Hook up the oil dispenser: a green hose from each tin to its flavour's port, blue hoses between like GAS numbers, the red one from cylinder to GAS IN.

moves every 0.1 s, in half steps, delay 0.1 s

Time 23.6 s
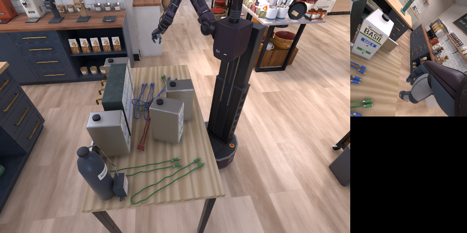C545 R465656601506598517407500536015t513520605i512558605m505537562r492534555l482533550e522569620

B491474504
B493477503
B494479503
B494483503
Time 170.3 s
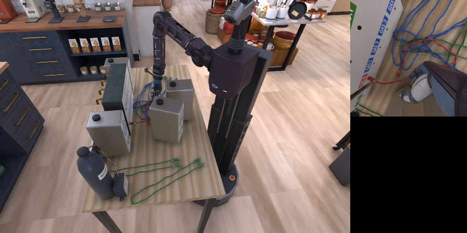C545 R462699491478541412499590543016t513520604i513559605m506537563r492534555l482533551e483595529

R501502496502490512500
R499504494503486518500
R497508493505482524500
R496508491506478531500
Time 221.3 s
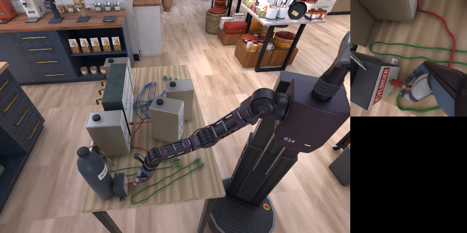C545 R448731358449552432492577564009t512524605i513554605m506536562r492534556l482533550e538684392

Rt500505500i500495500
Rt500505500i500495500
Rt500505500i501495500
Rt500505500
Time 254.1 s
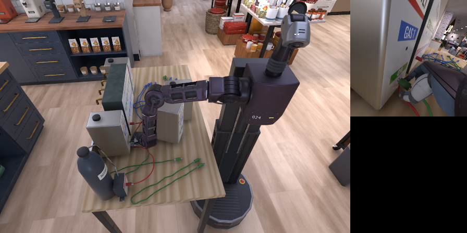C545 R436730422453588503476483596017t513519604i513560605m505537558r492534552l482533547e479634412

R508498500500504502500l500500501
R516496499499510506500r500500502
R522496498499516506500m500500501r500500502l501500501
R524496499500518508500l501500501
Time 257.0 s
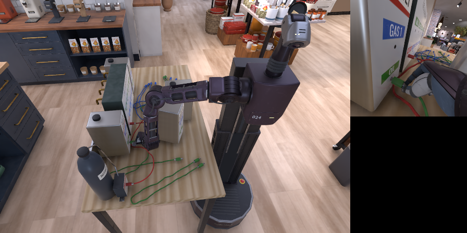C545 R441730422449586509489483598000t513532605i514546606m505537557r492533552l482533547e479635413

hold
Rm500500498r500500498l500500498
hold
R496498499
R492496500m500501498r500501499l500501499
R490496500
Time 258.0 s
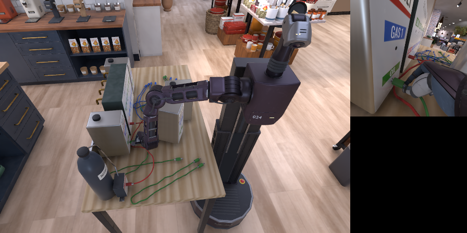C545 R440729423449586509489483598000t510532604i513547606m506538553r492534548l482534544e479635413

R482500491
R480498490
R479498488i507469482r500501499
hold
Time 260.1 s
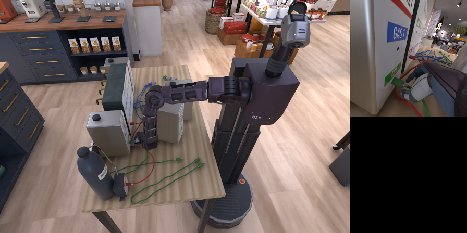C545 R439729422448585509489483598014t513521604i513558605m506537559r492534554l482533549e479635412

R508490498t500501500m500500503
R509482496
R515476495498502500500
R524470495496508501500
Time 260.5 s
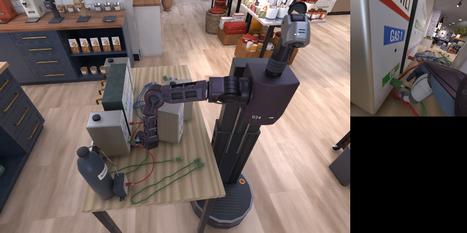C545 R440728422448585509489483598016t513519604i513559605m506537562r492534555l482533550e478633412

R529464494492512502500
R535458491486518503500
R540454488482526503500
R548452485476536505500
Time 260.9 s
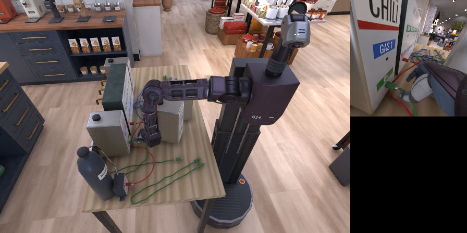C545 R446721421448585508497489599016t513520604i513559605m506537562r492534555l482533550e478623408

R552452482473542507500
R557452481467550510500
R559454480466554513500
R563454478467560517500
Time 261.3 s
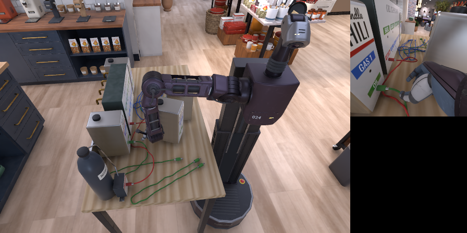C545 R456711418445584507525508597016t513520604i513559605m506537562r492534555l482533550e479609402

R566452475469562520500
R566452473476564521500
R568452473479566520500
R570450470485568517500e518454501
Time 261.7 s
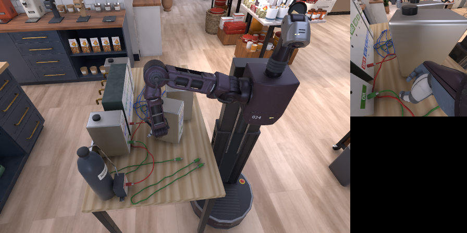C545 R468701413439578514558533574016t513520604i513559605m506537562r492534555l482533550e482597401

R570448470491570516500e518456501
R569448468496570511500
R569448468499572506500
R565448469502570500500
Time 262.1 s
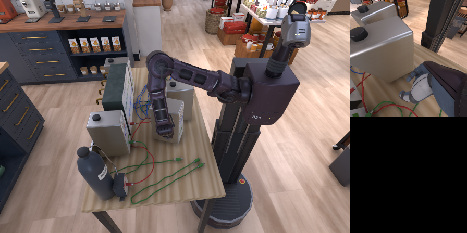C545 R482691408442572538581545537016t513520604i513559605m506537562r492534555l482533550e486587401

R565446469503572493500
R566446471502572487500
R562446472501570482500
R560448474497568476500
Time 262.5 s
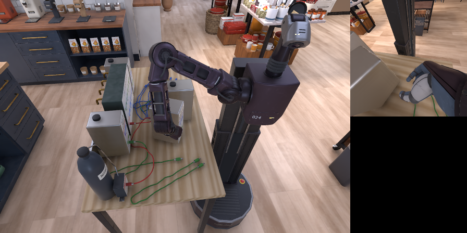C545 R496680403469573561590543495016t513520604i513559605m506537562r492534555l482533550e489581405

R557450477495566473500
R557452477490566469500
R553458480486564470500
R548472483485558472500
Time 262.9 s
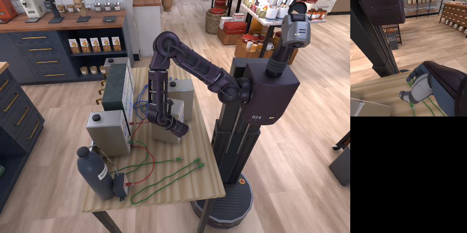C545 R509670399512577563584526453016t513520604i513559605m506537562r492534555l482533550e492577416

R542488486485550474500
R535508489488540480500
R529526490489534484500
R523546492490524488500e476550523
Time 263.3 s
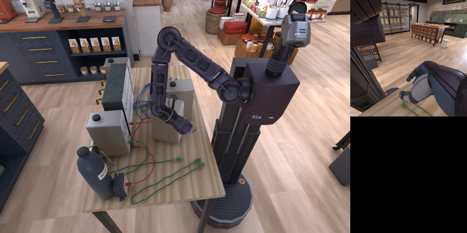C545 R518667395545577545564506424016t513520604i513559605m506537562r492534555l482533550e494579427

R517562493492516491500e467562510
R509580496495510497500
R506594497
R502602498
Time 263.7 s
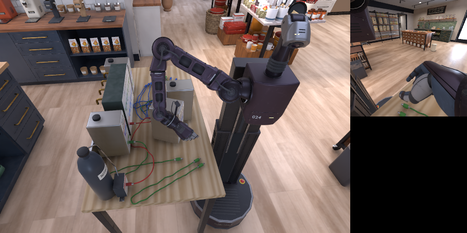C545 R522679394556576534554498416016t513520604i513559605m506537562r492534555l482533550e488590429

R502604498
R502604498
R502604498
R502604498
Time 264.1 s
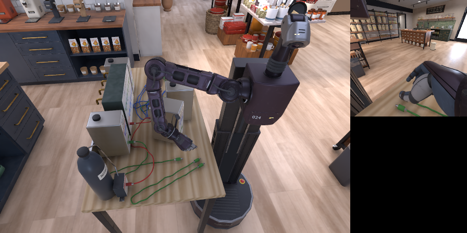C545 R522700394556576533553497415016t513520604i513559605m506537562r492534555l482533550e480608422

R502596498
R502586500
R502576500
R502562500
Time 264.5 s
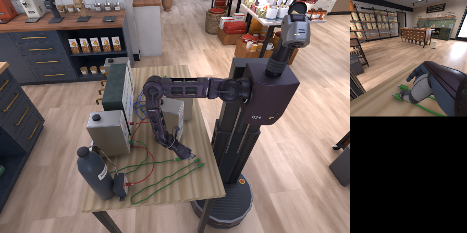C545 R522720394556576533553497415016t513520604i513559605m506537562r492534555l482533550e478625413

R502548498
R502534500
R502524500500500500500
R500512500
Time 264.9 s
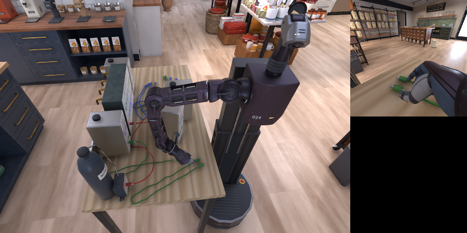C545 R522731394556576533553498415016t513520604i513559605m506537562r492534555l482533550e479635408

hold
hold
hold
R513504502
R523510504500502500500
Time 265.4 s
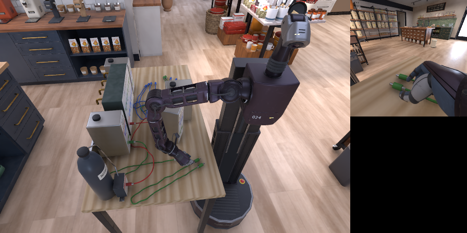C545 R521732394556576533553497416016t513520604i513559605m506537562r492534555l482533550e479637407

R532516506
R534522506
R525526503
R513526502
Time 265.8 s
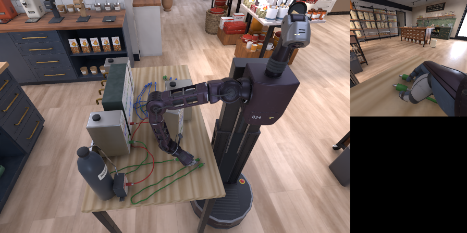C545 R527736395557576533553497415016t513520604i513559605m506537562r492534555l482533550e480640406

R504520499
R504514497
R502508498
hold
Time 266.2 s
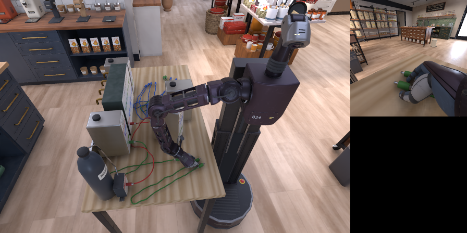C545 R528740395557576533553497415016t514520604i513559605m506537562r492534555l482533550e481644405

Rt497500500
Rt497504500i499497500
hold
hold
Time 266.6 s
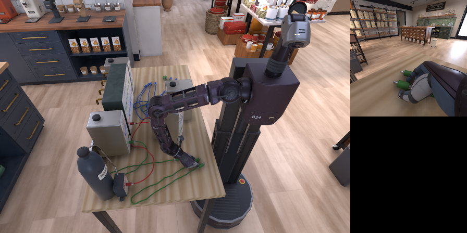C545 R528740395556576533553498415015t515520604i513558605m506537562r492534555l482533550e481644405

R504502499500502500500t497505500i500496501
Rt498505500
Rt498505500i501495500
R502504502t498505500i501493500
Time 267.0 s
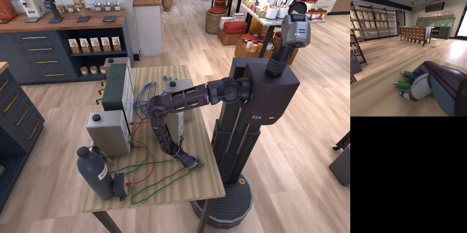C545 R528740395557576532552497415010t514524605i512556606m506537562r492534555l482533550e481644405

Rt498506499i501492499
Rt498502499i500497499
Rt499513496i502487495m500500499r500500499l500500499
Rt501524490i504477489m500500497r500500497l500500498
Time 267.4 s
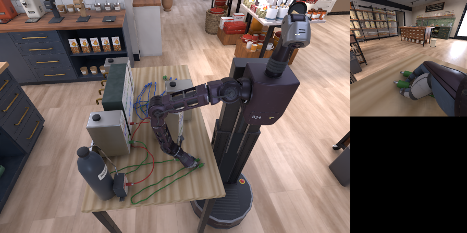C545 R528740395557576532552497415007t515526605i513553606m506537562r492534555l482533550e481644405

Rt502531485i506471485l501500498
Ri505472486m500500497l501500498
R504496499m500500497r500500498l501501498
R502486500r500500498
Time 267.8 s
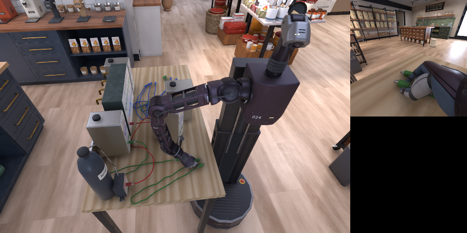C545 R528740395557576532552497415004t515528604i513551605m506537559r492534553l483533548e481644405

R502468498t501525489i505475488m500500497r500500498l500500498
R502454498t500517494i503482493r500500498l500500498
R504450499t499512496i502486495m500500498r500500498
R502454500m500500498r500500498l500500498
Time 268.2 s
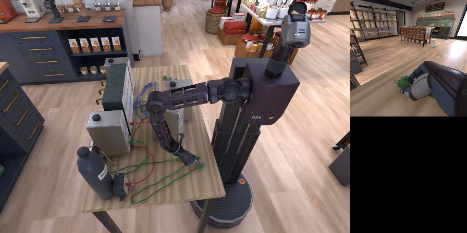C545 R528733395557576532552498415004t515528604i513552605m506537556r492534550l482533545e480639407

R502470500m500500498r500501498l500501498
Rt501514495m500500498
hold
hold
Rm500501499r500501499l500501500
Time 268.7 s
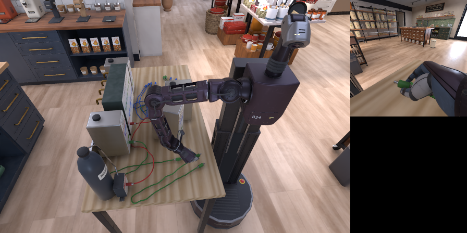C545 R528728395557576532552497415005t514527604i513552605m506537553r492535548l482534543e478633409

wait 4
R502500502502494498500
R501500504501490496500
R500500508504482491500
R500502512506476487500
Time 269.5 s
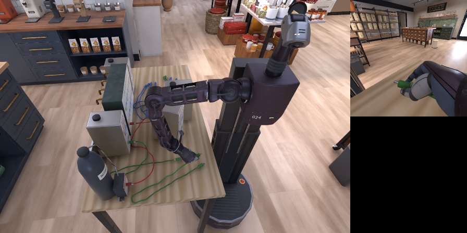C545 R528729396557575535555497416005t514527604i513552605m506538553r492536547l482535543e479634408

R501502516509466484500
R500504520511458482500e508532466
R499504527514450479500t503516495i503485495e512538455
R499504529516442479500t503519493i503482493
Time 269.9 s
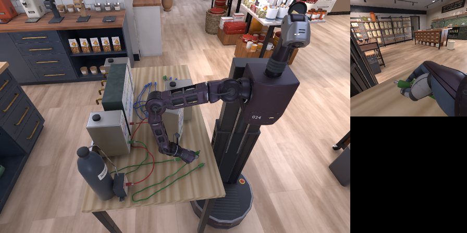C545 R528729400555566551572494430005t514527604i513552605m506538553r492536547l482535543e480639404

R502504534516436479500t503521491i504480491
R503504536515434481500t502524490i504477490
R503502538511432484500t502526488i505474488
R504502540509430484500t502529486i506472486
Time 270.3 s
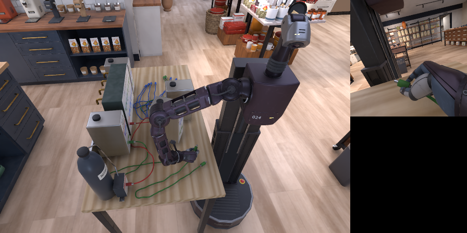C545 R527729407536552577593487465005t516528604i513552605m506538552r492536547l482535543e483648394

R506502542503430485500
R506502544499430484500
R505500546495430483500t501528486
R505498546490430480500
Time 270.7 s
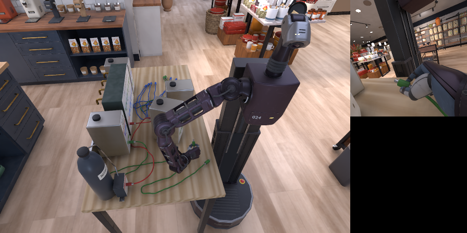C545 R526730416501548588597478511004t516528604i513551605m506538552r492536547l482535543e488654385

R504498544487432476500e521514463
R504498544487434474500
R502498542488438472500
R500496543488444470500
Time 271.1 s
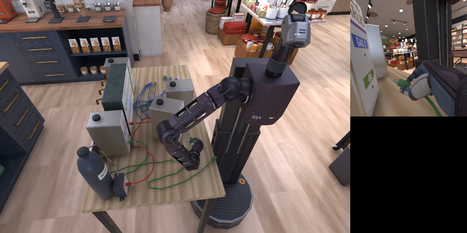C545 R525730425469557576576467556004t516528604i513552605m506538552r492536547l482535543e492657378

R497498537490452471500
R492498534493458473500
R489498527496466478500t499525489i505474487e500510512
R490498522497472482500t498518493i504481492r499501499l500500499e495506517
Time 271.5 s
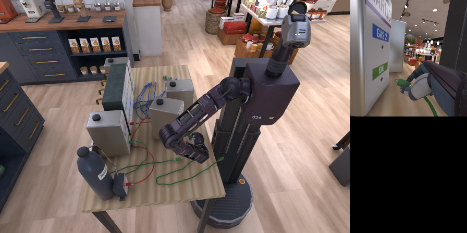C545 R523730432457569558544460580004t517529604i513552605m506538552r492536547l482535543e495660376

R491498516498480488500t496512496i502486495
R490498512498488492500
R491498506t499513496
R493498503t502514495i501487495
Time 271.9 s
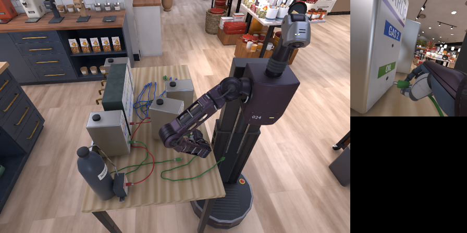C545 R521730435456575550527458587005t513527604i514552605m506538552r491536546l481535542e495661378

hold
hold
hold
hold
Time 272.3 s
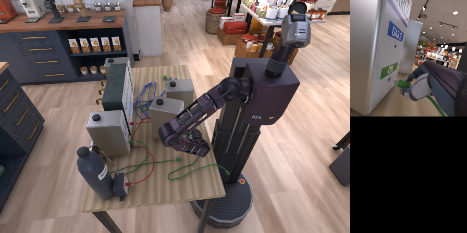C545 R519730436456575550527458587005t514527604i513551605m506538552r491536546l481535542e494660379

hold
hold
R502500500
hold
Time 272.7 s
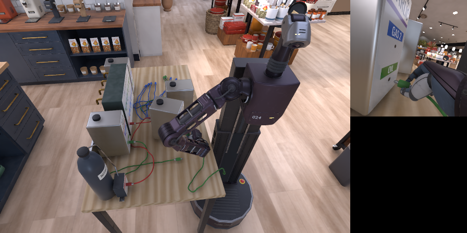C545 R519730436456575550527458587005t514527604i513552605m506538552r491536546l481535542e494660379

hold
hold
hold
hold
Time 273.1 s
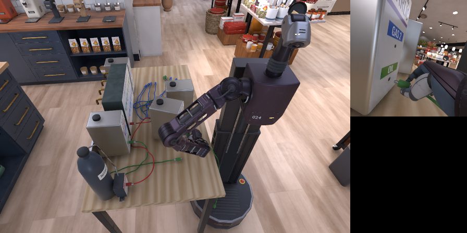C545 R519730436456575550527458587005t514527604i513552605m506538552r491536546l481535542e494660379

hold
hold
hold
hold
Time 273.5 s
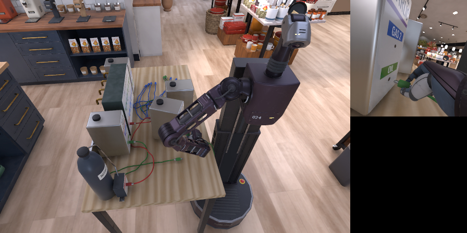C545 R519730436456575550527458587005t514527604i513552605m506538552r491536546l481535542e494660379

hold
Rt502514496i502487496l500500501
R500500500500498500500
R494500503501494504500
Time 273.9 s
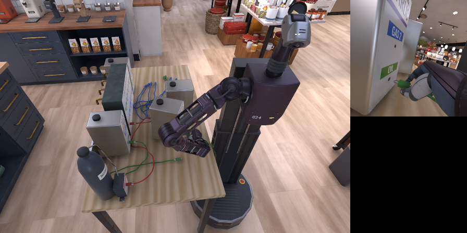C545 R519730436456575550527458587005t514527604i513552605m506538552r491536546l481535542e494660379

R491500504501492506500
R491500504501492506500
R493500503501494504500
R496500503
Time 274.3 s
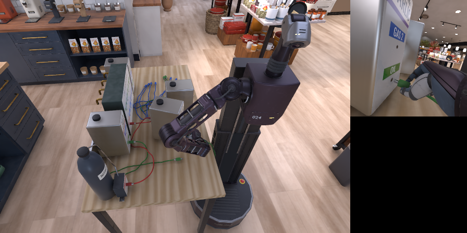C545 R518730436452573548524458588005t515527604i513552605m506538552r491536546l481535543e495661378

hold
hold
R502500500
hold
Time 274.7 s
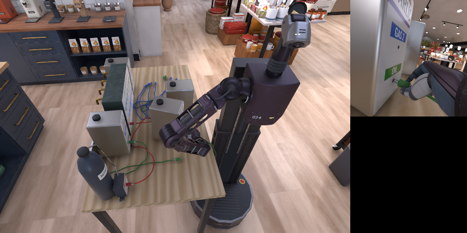C545 R517730437451573548523458588005t515527604i513552605m506538552r491536546l481535543e495662378

hold
hold
hold
hold
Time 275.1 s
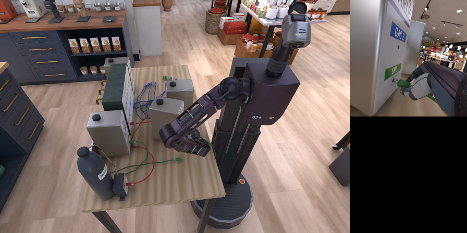C545 R517730437451573548523458588005t515527604i513552605m506538552r491536546l481535543e495662378

hold
hold
hold
hold
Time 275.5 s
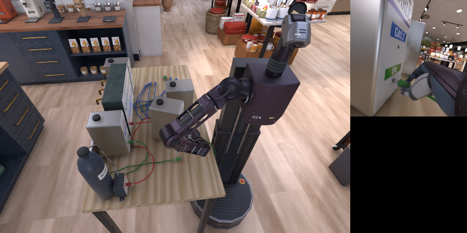C545 R517730437451573548523458588005t515527604i513552605m506538552r491536546l481535543e495662378

hold
hold
hold
hold
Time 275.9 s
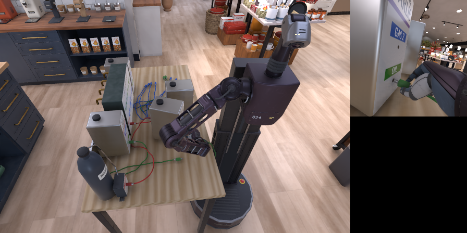C545 R517730437451573548523458588005t515527604i513552605m506538552r491536546l481535543e495662378

hold
hold
R502498500500496502500
hold
